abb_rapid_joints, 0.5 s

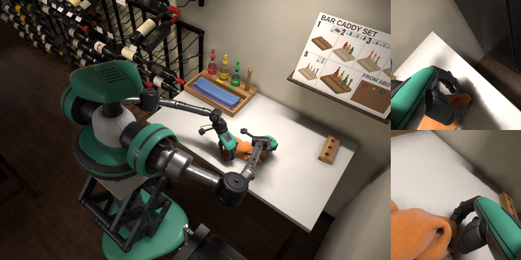R joints 56 78 -64 94 64 -39 28, 542 -438 23, 2 1 -100, 100 -6 2, 31, tips 15 24 125, 24 70 125, 7 70 125, -10 40 66, -21 39 59. L joints 75 -21 -83 48 86 -57 -41, 396 -307 29, 0 0 -100, 21 98 0, 35, tips 15 -22 124, 24 -72 125, 6 -72 125, -10 -40 66, -21 -39 60. Torso joints 235. Base. Camera -306 -697 1169, 49 41 -77, 63 -78 -1
T_ROB_R: MoveAbsJ [55.6,78.4,-64.3,93.8,64.4,-38.9,27.8], vmax, fine, tool0;
T_ROB_R: g_MoveTo 30.9;
T_ROB_R: Set_thumb [14.7,23.8,124.6];
T_ROB_R: Set_index [23.6,69.8,125.0];
T_ROB_R: Set_middle [6.7,69.5,125.2];
T_ROB_R: Set_ring [-9.7,39.9,65.8];
T_ROB_R: Set_little [-21.1,39.2,59.3];
T_ROB_L: MoveAbsJ [74.5,-21.3,-82.7,48.5,86.4,-57.3,-40.6], vmax, fine, tool0;
T_ROB_L: g_MoveTo 35.1;
T_ROB_L: Set_thumb [14.6,-21.9,124.2];
T_ROB_L: Set_index [23.9,-71.9,125.4];
T_ROB_L: Set_middle [6.4,-72.1,125.2];
T_ROB_L: Set_ring [-10.0,-40.2,66.1];
T_ROB_L: Set_little [-21.1,-38.6,59.6];
Set_torso [235.4];
Set_base [0.0,0.0,0.0];

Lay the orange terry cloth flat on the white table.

T_ROB_R: MoveAbsJ [55.4,78.3,-64.5,93.6,64.3,-38.5,27.8], vmax, fine, tool0;
T_ROB_R: g_MoveTo 31.6;
T_ROB_R: Set_thumb [14.5,23.1,124.4];
T_ROB_R: Set_middle [6.7,69.6,125.1];
T_ROB_R: Set_ring [-9.7,39.8,65.8];
T_ROB_R: Set_little [-20.7,39.5,59.1];
T_ROB_L: MoveAbsJ [73.6,-22.0,-82.8,46.7,86.2,-56.7,-41.9], vmax, fine, tool0;
T_ROB_L: Set_thumb [14.1,-21.2,124.3];
T_ROB_L: Set_index [23.9,-72.0,125.4];
T_ROB_L: Set_middle [6.5,-72.1,125.2];
T_ROB_L: Set_ring [-10.1,-40.2,65.4];
T_ROB_L: Set_little [-21.4,-39.4,58.9];
